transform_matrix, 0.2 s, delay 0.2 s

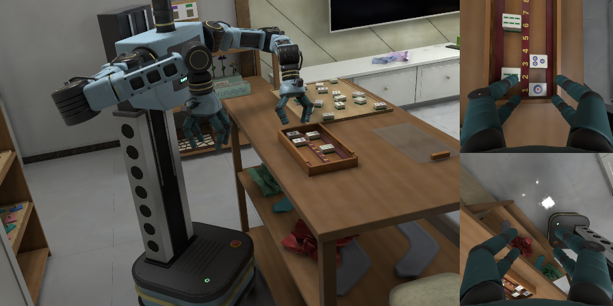R 373 -329 188, 0 0 -100, -100 -1 0, 56, tips 19 -36 131, 19 36 131, -19 36 131, -19 -36 131. L 435 119 77, 20 -38 -90, -76 -64 10, 55, tips 19 36 131, 19 -35 131, -19 -33 131, -19 33 131. Base. Camera 963 -1230 648, -46 78 -42, 88 46 -11
right matrix: 0.014 -1.000 0.004 0.373 -1.000 -0.014 0.004 -0.329 -0.004 -0.004 -1.000 0.188; gripper: 0.056; thumb: 0.019 -0.036 0.131; index: 0.019 0.036 0.131; middle: -0.019 0.036 0.131; ring: -0.019 -0.036 0.131
left matrix: 0.618 -0.761 0.199 0.435 -0.668 -0.641 -0.378 0.119 0.415 0.101 -0.904 0.077; gripper: 0.055; thumb: 0.019 0.036 0.131; index: 0.019 -0.035 0.131; middle: -0.019 -0.033 0.131; ring: -0.019 0.033 0.131
base: 0.000 0.000 0.000

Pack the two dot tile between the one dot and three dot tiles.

right matrix: 0.014 -1.000 0.005 0.373 -1.000 -0.014 0.003 -0.329 -0.003 -0.005 -1.000 0.188; index: 0.019 0.035 0.131
left matrix: 0.585 -0.787 0.198 0.379 -0.696 -0.612 -0.376 0.238 0.417 0.082 -0.905 0.109; thumb: 0.019 0.035 0.131; index: 0.019 -0.036 0.131; middle: -0.019 -0.036 0.131; ring: -0.019 0.035 0.131
base: 0.000 0.000 -0.001
